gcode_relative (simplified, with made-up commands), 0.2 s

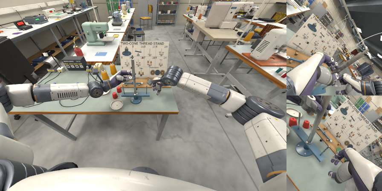R 586 -8 102, 0 0 -100, 90 43 0, 28, tips 15 25 124, 24 69 126, 6 68 125, -10 40 66, -21 39 60. L 577 139 210, 13 -99 -4, -99 -13 0, 9, tips 16 -33 124, 26 -57 125, 6 -58 124, -10 -41 58, -22 -41 53. Camera 128 12 559, 66 10 -74, 15 -99 0

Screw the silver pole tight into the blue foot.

T1 G91 G1 X0.0 Y0.1 Z0.0 A0.0 B0.0 C0.0 S27.9
T2 G91 G1 X0.5 Y-0.6 Z-0.6 A0.1 B0.0 C-6.5 S0.0
T2 M100 (little) -0.2 -0.3 -1.0
